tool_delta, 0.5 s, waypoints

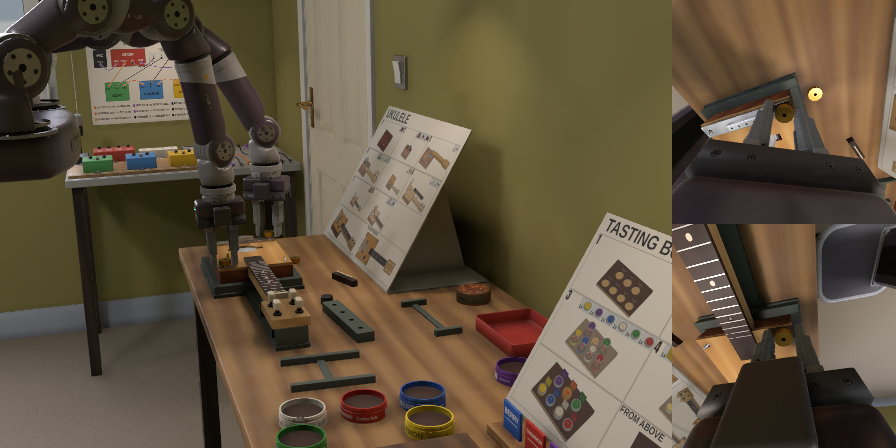R -240 476 1658, 2 100 1, -97 2 -25, 31. L -164 471 1860, 0 100 0, 97 0 -26, 31. Base. Camera 549, -1 24 97, 100 3 0

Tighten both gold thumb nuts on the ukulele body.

R500500501500500370500 L500500499500501371500 B500500500
